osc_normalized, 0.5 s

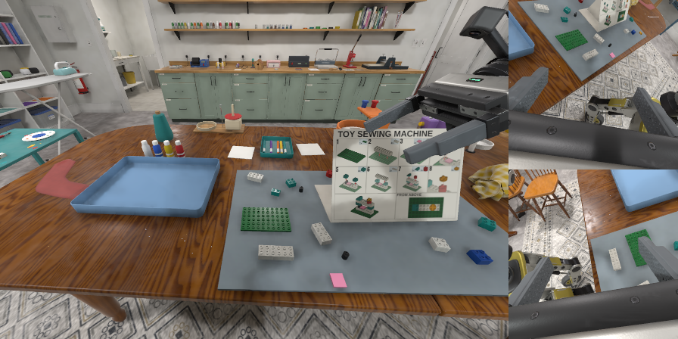R 324 -293 384, 23 80 -55, 94 -33 -9, 110. L 350 265 367, 17 -85 -49, -90 -34 28, 110. Base. Head -15 35. Camera 125 -22 507, 79 -21 -58, -26 -97 0

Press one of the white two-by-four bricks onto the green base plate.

[-0.001, -0.005, 0.000, 0.000, 0.000, 0.000, -1.00, 0.000, 0.000, 0.000, 0.000, 0.000, 0.000, -1.00, 0.447, -0.059, -0.447, 0.000, 0.000]
